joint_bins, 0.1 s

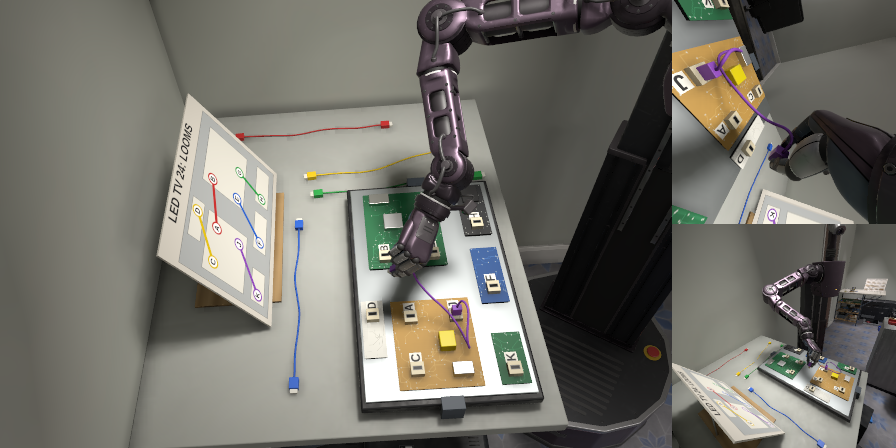R joints 38 73 -74 107 1 -39 42, 480 -358 152, 33 -48 -81, 87 48 7, 1, tips 14 30 104, 13 50 106, 5 37 53, -8 36 47, -19 35 43. Torso joints 826. Base. Camera 1019 -71 1040, -50 -38 -78, -55 83 -6

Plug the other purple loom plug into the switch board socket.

118 123 129 118 106 131 135 0 128 128 128 128 128 128 128 128 128 128 128 128 128 128 128 128 128 128 128
